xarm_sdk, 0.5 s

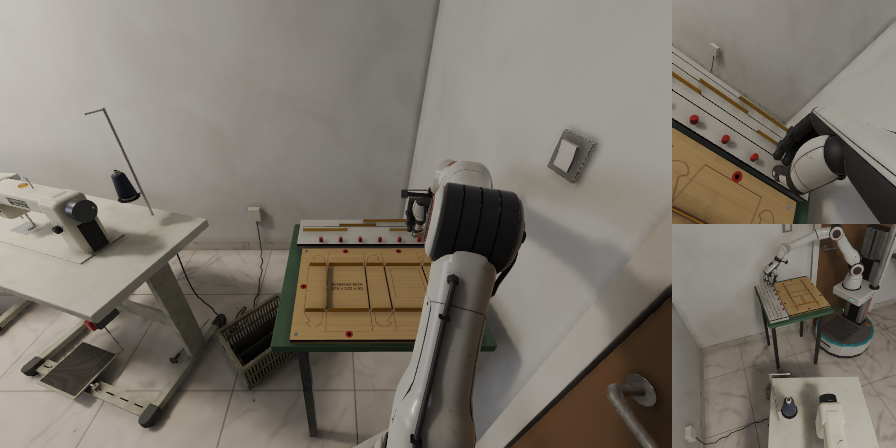R 634 -434 882, -2 2 -100, 92 -38 -3, 7, tips 21 52 176, 33 80 178, 9 81 178, -14 57 94, -30 55 84. Base. Head -23 36. Camera 22 120 1473, 75 -31 -59, -39 -92 0
arm.set_servo_cartesian([633.9, -434.5, 882.4, -178.4, -0.9, 67.4])
arm.set_gripper_position(44)
arm.move_thumb(21.4, 52.3, 176.2)
arm.move_index(33.1, 80.4, 178.0)
arm.move_middle(9.2, 80.9, 177.8)
arm.move_ring(-13.9, 57.0, 93.8)
arm.move_little(-30.3, 55.5, 84.3)
base.move(0.0, 0.0, 0.0)
head.move(-22.9, 35.9)

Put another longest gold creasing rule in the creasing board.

arm.set_servo_cartesian([684.7, -468.3, 867.9, -178.8, -0.9, 67.3])
arm.set_gripper_position(45)
arm.move_thumb(21.5, 52.1, 176.2)
arm.move_index(33.1, 79.9, 178.0)
arm.move_ring(-14.1, 57.1, 93.6)
arm.move_little(-29.4, 55.3, 84.3)
base.move(-0.1, 0.0, 0.0)
